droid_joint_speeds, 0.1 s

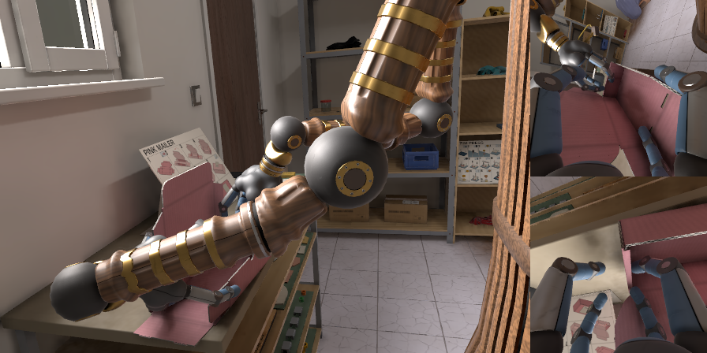R joints -81 -18 45 110 -10 -75 11, 567 -114 67, 51 -6 -86, 75 51 42, 59, tips 0 -46 179, 45 -3 178, 11 33 177, -46 0 179. L joints 9 18 9 56 61 -110 -52, 574 119 82, -18 -94 -30, -84 31 -44, 169, tips 0 94 179, 90 0 180, 0 -94 178, -80 -6 181. Torso joints 577. Base. Camera 202 806 454, 29 -92 -25, -96 -28 -8

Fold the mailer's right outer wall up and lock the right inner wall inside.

[0.04, 0.38, 0.36, 0.03, 0.34, -0.57, -0.57, 0.72, 0.000, 0.041, -0.010, -0.040, 0.010, -0.006, -0.029, -0.008, -0.002, 0.057, 0.001, -0.008, 0.00, 0.00, 0.00, 0.00, 0.00, 0.00, 0.00, 0.15, 0.000, 0.000, 0.000, 0.000, 0.000, 0.000, 0.000, 0.000, 0.000, 0.000, 0.000, 0.000, 0.001, 0.000, 0.000, 0.00]
